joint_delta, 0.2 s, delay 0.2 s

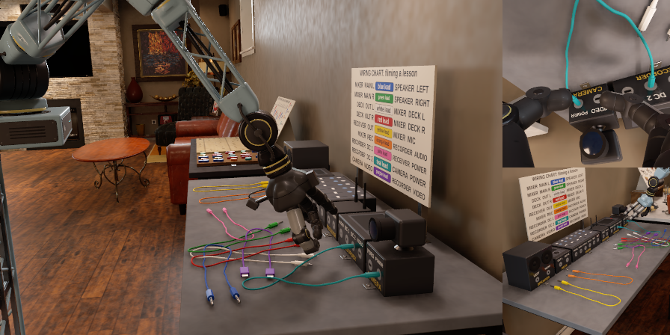R joints 56 58 19 93 -31 8 -75, 699 -519 100, 41 -15 -90, 54 84 11, 32, tips 0 -29 158, 30 125 157, 0 26 160, -30 125 157. Torso joints 642. Camera 284 -1398 469, 29 94 -20, 95 -30 -3

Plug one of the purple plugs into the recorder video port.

R343452324572603425664499t500500500i500500500m500500500r500500500
